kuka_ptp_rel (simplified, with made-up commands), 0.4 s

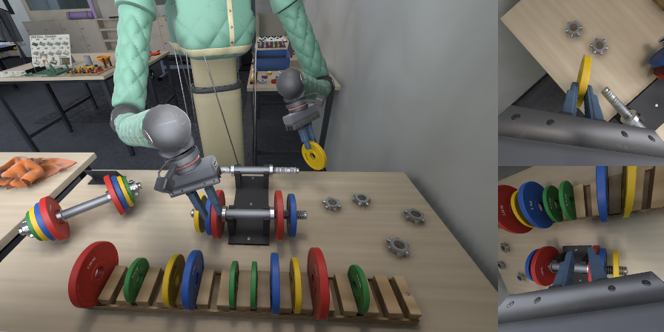R joints 27 17 -22 94 34 -94 39, 835 -159 972, 23 25 -94, -19 -94 -29, 25. L joints 11 29 -34 123 4 -104 54, 620 203 956, 39 25 -89, 30 -94 -13, 13. Torso joints 911. Base. Camera 1212 -159 1365, -78 19 -59, 26 96 -3

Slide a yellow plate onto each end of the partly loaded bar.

R: PTP_REL {A1 5.49, A2 -2.92, A3 -5.65, A4 -9.15, A5 -10.06, A6 1.42, A7 3.76}
L: PTP_REL {A1 12.02, A2 -3.92, A3 0.42, A4 -16.20, A5 16.96, A6 5.82, A7 -18.41}
L: GRIP(0.0)
SET_torso({t1 -1.2})
